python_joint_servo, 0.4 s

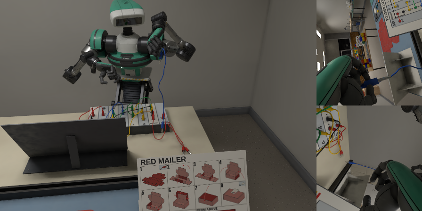R joints 56 26 -34 108 70 -62 -77, 552 18 317, 79 32 -51, -35 93 4, 18, tips 17 24 106, 17 70 108, 7 44 74, -10 40 66, -22 39 60. L joints 101 43 -50 83 50 -85 -31, 637 305 512, 50 58 -65, -76 65 -1, 2, tips 17 -34 106, 18 -57 108, 6 -45 63, -10 -43 56, -22 -42 51. Torso joints 264. Base. Camera 1865 448 924, -87 -11 -48, -13 99 0
right.servo_j([0.981, 0.462, -0.601, 1.890, 1.218, -1.085, -1.339])
right.gripper.move(0.018)
right.move_thumb(0.017, 0.024, 0.106)
right.move_index(0.017, 0.070, 0.108)
right.move_middle(0.007, 0.044, 0.074)
right.move_ring(-0.010, 0.040, 0.066)
right.move_little(-0.022, 0.039, 0.060)
left.servo_j([1.764, 0.742, -0.873, 1.444, 0.878, -1.489, -0.543])
left.gripper.move(0.002)
left.move_thumb(0.017, -0.034, 0.106)
left.move_index(0.018, -0.057, 0.108)
left.move_middle(0.006, -0.045, 0.063)
left.move_ring(-0.010, -0.043, 0.056)
left.move_little(-0.022, -0.042, 0.051)
torso.move(0.264)
base.move(0.000, 0.000, 0.000)

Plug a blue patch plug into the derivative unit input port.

right.servo_j([1.013, 0.402, -0.630, 1.822, 1.280, -1.083, -1.443])
right.gripper.move(0.019)
right.move_thumb(0.016, 0.024, 0.106)
right.move_index(0.016, 0.070, 0.108)
right.move_middle(0.007, 0.044, 0.073)
right.move_ring(-0.010, 0.040, 0.065)
right.move_little(-0.021, 0.040, 0.059)
left.servo_j([1.815, 0.718, -0.858, 1.436, 0.898, -1.510, -0.598])
left.gripper.move(0.000)
left.move_thumb(0.018, -0.042, 0.102)
left.move_index(0.021, -0.049, 0.103)
left.move_middle(0.006, -0.044, 0.063)
left.move_ring(-0.010, -0.044, 0.056)
left.move_little(-0.022, -0.041, 0.051)
